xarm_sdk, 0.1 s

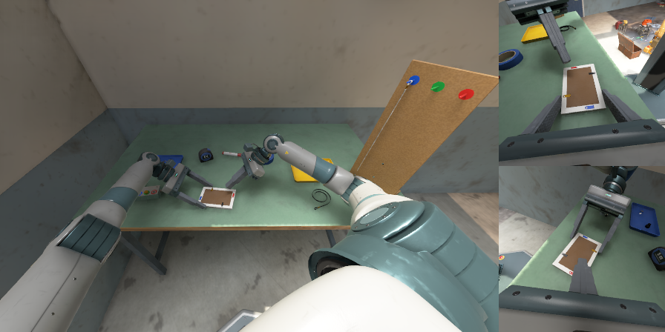R 568 -262 914, 24 67 -71, 94 -33 0, 0. L 613 -167 868, -51 -57 -64, -75 67 0, 99. Camera 123 -51 1492, 59 -42 -69, -58 -82 0
right.set_servo_cartesian([568.0, -261.7, 913.6, 179.6, -45.0, 71.1])
right.set_gripper_position(0)
left.set_servo_cartesian([612.8, -167.0, 868.3, 179.9, -49.8, -131.7])
left.set_gripper_position(657)

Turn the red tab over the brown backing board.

right.set_servo_cartesian([546.2, -287.3, 903.5, 179.7, -45.1, 62.0])
left.set_servo_cartesian([612.7, -166.7, 867.9, 179.7, -49.9, -131.5])
left.set_gripper_position(512)
